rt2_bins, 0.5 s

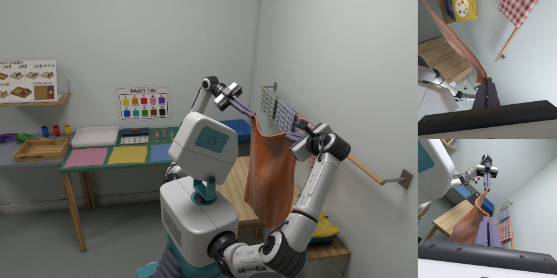R 335 -141 598, 34 88 -33, 82 -11 56, 3. L 345 91 599, 24 -92 -32, 83 3 56, 3. Base. Camera -377 -773 1024, 46 77 -44, 86 -50 2

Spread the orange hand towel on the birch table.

0 136 141 95 117 147 125 255 131 142 94 141 146 145 246 128 128 128
